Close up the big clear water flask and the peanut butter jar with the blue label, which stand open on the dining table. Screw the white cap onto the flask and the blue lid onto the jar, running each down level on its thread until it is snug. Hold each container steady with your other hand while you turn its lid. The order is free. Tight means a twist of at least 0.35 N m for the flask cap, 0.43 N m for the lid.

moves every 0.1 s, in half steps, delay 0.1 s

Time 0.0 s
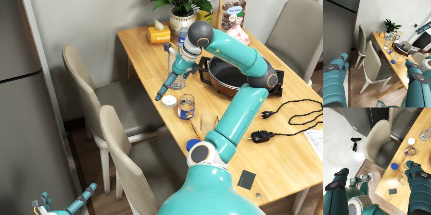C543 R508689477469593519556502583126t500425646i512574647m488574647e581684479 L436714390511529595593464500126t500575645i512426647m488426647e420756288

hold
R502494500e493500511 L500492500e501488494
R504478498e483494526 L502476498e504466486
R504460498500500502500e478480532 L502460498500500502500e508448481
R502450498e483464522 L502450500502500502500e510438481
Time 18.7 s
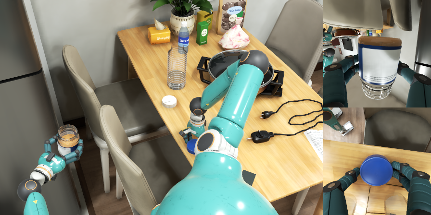C543 R536799505500600500443500582069t500453646i512539647m488540647e576679491 L417743466535506593408486536069t500546645i512460646m488460646e432753346

Rt500506500i500496500m500496500
Rt500517498i500489498m500488498
Rt500528496i500482497m500481497
Rt500528495i500479496m500479496
Rt500529494i500478496m500477496
R500498500
R500486500e512498492
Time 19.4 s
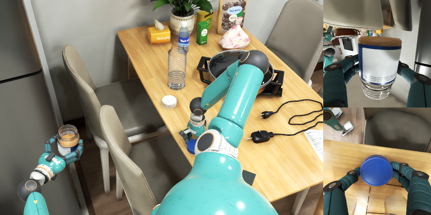C543 R536799505500600500443500582065t500457645i512538646m488539646e576679491 L417743466535506593408486536069t500546645i512460646m488460646e432753346

R500468500e522490483
R496440499e534478468
R487414499e540474458
R464400499497498501500
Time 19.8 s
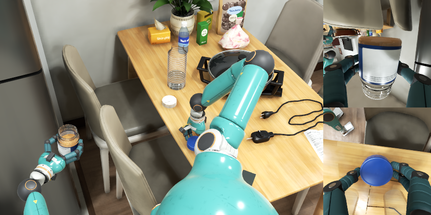C543 R535792505500600500443500582064t500457645i512538646m488539646e581676487 L417743466535506593408486536069t500546645i512460646m488460646e432753346

R438396500494496504500
R421404499492494510500
R412408500489492513500
R409412497485490516500
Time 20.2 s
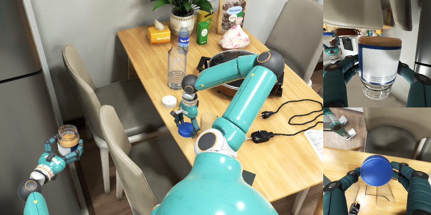C543 R521767505495600496440500580064t500457645i512537646m488538646e585674483 L417743466535506593408486536069t500546645i512460646m488460646e432753346

R407412492482488519500e480524529
R409414486481488521500e475526531
R408414482483488521500
R411416474484490520500
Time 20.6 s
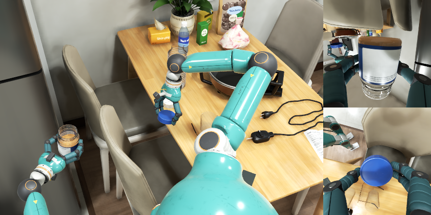C543 R502750503484597484434501575064t500457645i512537646m488538646e581678488 L417743466535506593408486536069t500546645i512460646m488460646e432753346

R412416466486490518500
R413418460489490517500
R413420458493492512500
R414420456501494509500
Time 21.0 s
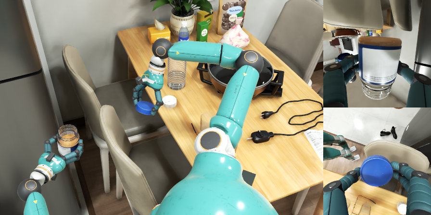C543 R482731496473592473428499570064t500457645i512537646m488539646e571681495 L417743466535506593408486536069t500546645i512460646m488460646e432753346

R413420454507494505500
R412420451513496499500
R408424449520498493500e361498517
R399444446526500489500e346486499
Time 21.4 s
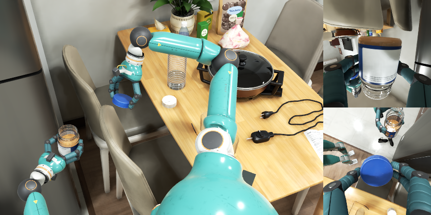C543 R463713486471593476425494566064t500457645i512537646m488539647e550684502 L417743466535506593408486536069t500546645i512460646m488460646e432753346

R391468443527500487500e337480478
R389504442527500485500e347486462
R389534444527498487500e360490450
R397556451523498490500e386506452
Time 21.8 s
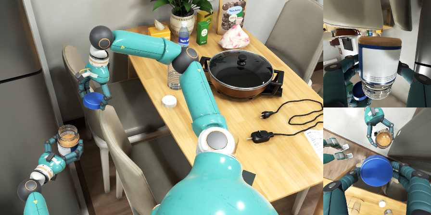C543 R439706475481598495424489564064t500457645i512537646m488539647e516681498 L417743466535506593408486536069t500546645i512460646m488460646e432753346

R412570462516498493500e410516457
R444572478508498497500e448526478
R476562495e484526498 Le504506501
R493542502
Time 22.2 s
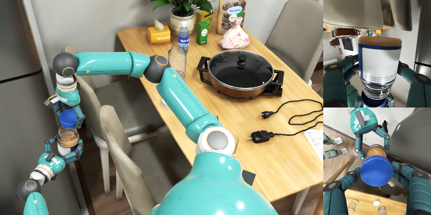C543 R420722466488599507423486562064t500457645i512537646m488539647e495685489 L417743466535506593408486536069t500546645i512460646m488460646e432754346

R497516501
hold
hold
hold
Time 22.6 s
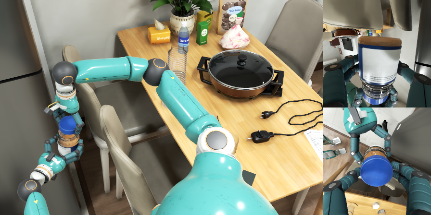C543 R420726467487599507422486562064t500457645i512537646m488539647e495686489 L417743466535506593408486536069t500546645i512460646m488460646e432754346

hold
hold
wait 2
R495504496494500500500
R488508493487498501500
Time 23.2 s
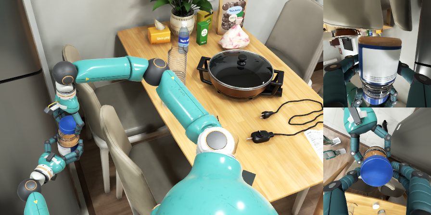C543 R420726467487599506422486562064t500457645i512537646m488539647e495686489 L417743466535506593408486536069t500546645i512460646m488460646e432754346

R490512494487492501500
R495512496489486500500
R497510497491480501500
R498508499497474501500
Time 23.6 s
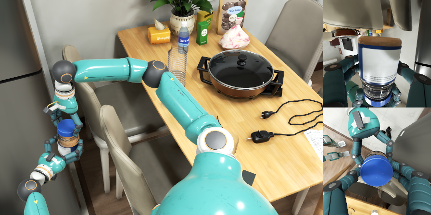C543 R418728465487599495417492555064t500457645i512537646m488539647e495689490 L417743466535506593408486536069t500546645i512460646m488460646e432754346

R499508497501470503500
R500504496503468503500
R500504494506468502500
R501504492507466503500
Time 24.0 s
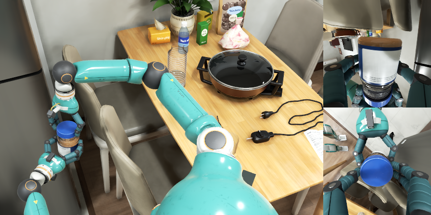C543 R418730464487599494406490533064t500457645i512537647m488539647e494690490 L417743466535506593408486536069t500546645i512460646m488460646e432754346

R500506494510466502500
R500504496515470501500
R499504497517474500500
R501506498516478502500
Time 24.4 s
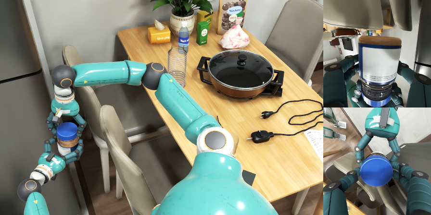C543 R417731464487599501401487509064t500457645i512537647m488539647e493690489 L417743466535506593408486536069t500546645i512460646m488460646e432754346

R501508498515484501500
R502508501511488500500
R500508500507490498500
R499506502
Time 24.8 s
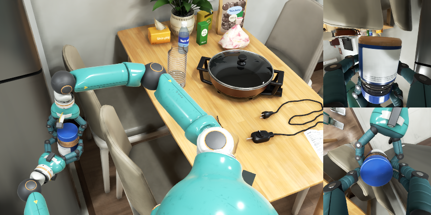C543 R418733464487599507401487498064t500457645i512537646m488539647e493690489 L417743466535506593408486536069t500546645i512460646m488460646e432754346

R499504502500498500500
hold
hold
R500502500497520501500
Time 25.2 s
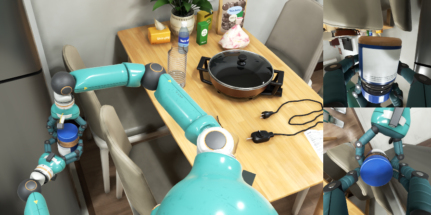C543 R417733464486599507401487497064t500457645i512537646m488539647e493690489 L417744466535506593408486536069t500546645i512460646m488460646e432754346

R500502500495542502500
R499502502492562503500
R499502502489580506500
R499504502486592508500e504494501
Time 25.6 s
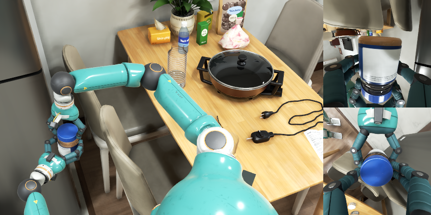C543 R417733464487599508406485532064t500457645i512537646m488539647e492690489 L417743466536506593408486536069t500546645i512460646m488460646e432754347

R501504503484602507500
R501502503484606507500
R501504503484606507500
R502504501484604507500
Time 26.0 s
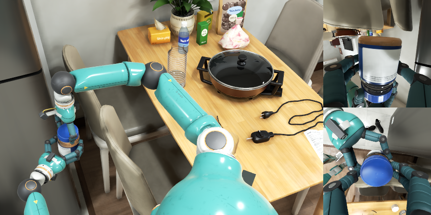C543 R417733464486599507464488592064t500457645i512537646m488539647e493689489 L417743466536506593408486536069t500546645i512460646m488460646e432754346

R502504501484606507500
R503504499484604507500
R503504499484606507500
R503504499484606507500
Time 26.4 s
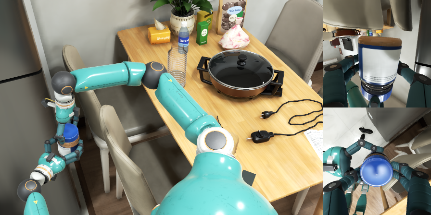C543 R418733465486599508541498591064t500457645i512537646m488539647e493689489 L417743466536506593408486536069t500546645i512460646m488460646e432754346

R503504497484604507500e506496502
R503504497484604507500
R501504496484606509500
R501504496484606509500
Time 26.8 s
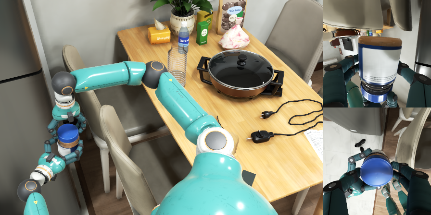C543 R418733465487599508593510535064t500457645i512537646m488539647e494688489 L417743466535506593408486536069t500546645i512460646m488460646e432754346

R501504496484604509500
R501504496484604509500
R500504496484604509500e503492499
R500504496484604509500
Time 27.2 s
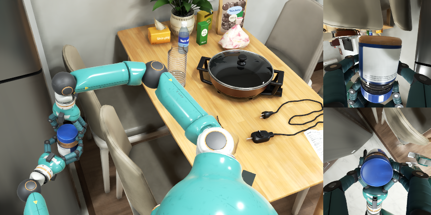C543 R418733464487599508590515459064t500457645i512537646m488539647e494688489 L417743466535506593408485536069t500546645i512460646m488460646e432754346

R499502497486602509500
R501508498486596508500
R498502499488590508500
R498502499489582506500
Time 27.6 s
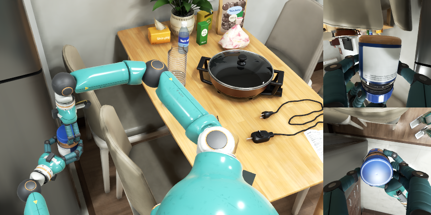C543 R418733464487599508539512409064t500457645i512537646m488539647e494687489 L417743466536506593408486536069t500546645i512460646m488460646e433753347

R499502497489574506500
R498502499492566505500 L502498501500498500500
R498502499492558505500
R498502499492548503500
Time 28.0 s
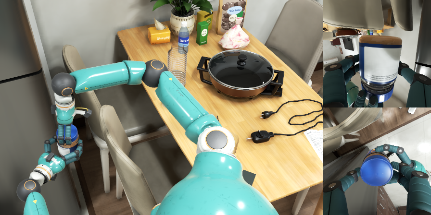C543 R418733464487599508492507401064t500457645i512537646m488539647e494687489 L417743466537506593408487537069t500547645i512461646m488461646e433753347

R500502500494540504500
R499502504497532503500
R500502506497524501500
R500502506497520501500t500527495i500477495m500475495
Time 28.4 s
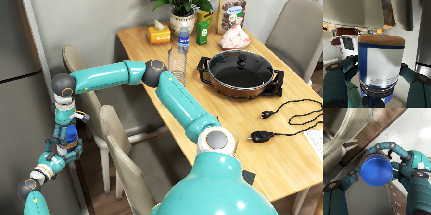C543 R418734463487599507473503404064t500457645i512538646m488539647e494687489 L417743466537506593408487537065t500545645i512463646m488463646e433753347

R499502508499516502500
hold
hold
L498500495t500479498i500515498m500514498
Lt500493500i500505500m500505500
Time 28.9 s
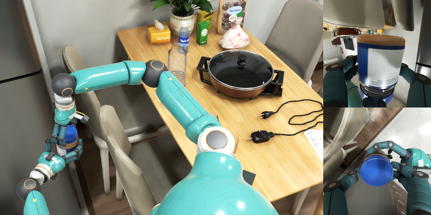C543 R418734463486599507468502405064t500457645i512538646m488539647e494687489 L417743466537506593408487538064t500545645i512463646m488463646e433752348

L496500494t500501500i500499500m500499500
L496500494t500502500i500498500m500498500
Lt500502500i500497500m500497500
L497506492t500503500i500497500m500497500
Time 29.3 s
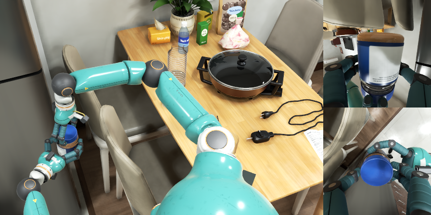C543 R418734463486599507466502406064t500457645i512538646m488539647e494687489 L417742466536505593408486537071t500548645i512460646m488461646e433753347

L494506487t500511500i500485500m500484500
R502496505 L493502480t500516499i500478499m500477499
R515496534 L490500470t500513500i500484500m500484500
R531498565500502500500 L486500458t500502500i500493500m500494500
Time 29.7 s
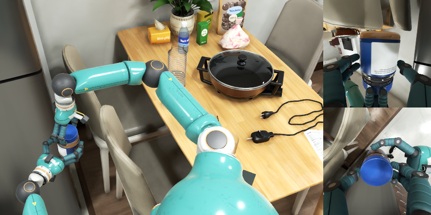C543 R418734465487599508465503406064t500457645i512537646m488539647e496687490 L416742463535506593408486535099t500561645i512444647m488444647e432754343

R549498590498508499500 L480498445
R562492599497514501500e579492539 L477496438t500496500i500501500
R574488602497518501500 L477498438i500501500
R583488596496520499500 L482496448
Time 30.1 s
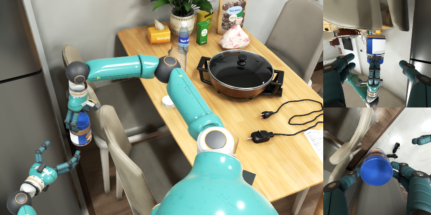C543 R428734482487599507460501409064t500457645i512537646m488539647e507687497 L412742452535506594407486535102t500560646i512441647m488441647e430756335

R586490593496524499500 L490496470
R586494589496524499500
R589498586496524499500
R594504584497528497500
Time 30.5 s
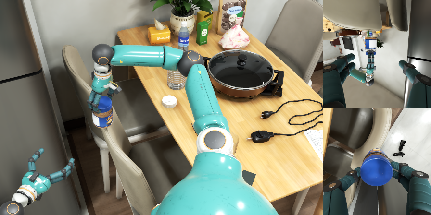C543 R449733506489599506443499418064t500457645i512537646m488539647e532687503 L409742445535506594408486535101t500559645i512441647m488441647e429757329

R598508579497528497500
R602512576495528496500
R602514569495530496500
R603516566497530497500
